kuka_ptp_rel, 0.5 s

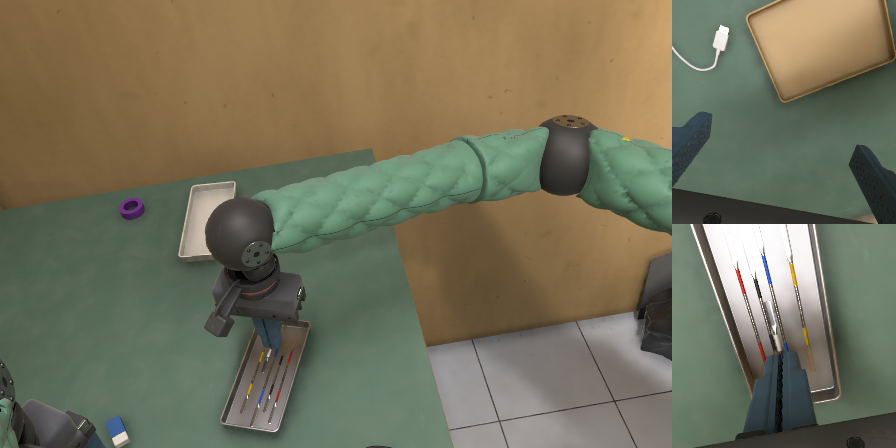R joints 81 27 -72 86 80 -102 133, 878 -72 47, 0 0 -100, 97 23 0, 2. L joints 104 44 -89 86 99 -101 43, 869 281 216, 0 0 -100, 0 100 0, 110. Torso joints 482. Camera 462 375 826, 38 -61 -69, -89 -44 -11

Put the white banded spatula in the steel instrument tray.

R: PTP_REL {A1 -0.97, A2 -2.54, A3 -0.40, A4 -1.77, A5 -1.20, A6 0.78, A7 0.56}
R: GRIP(0.0)
L: PTP_REL {A1 0.03, A2 -0.01, A3 0.03, A4 0.08, A5 -0.02, A6 -0.06, A7 0.12}
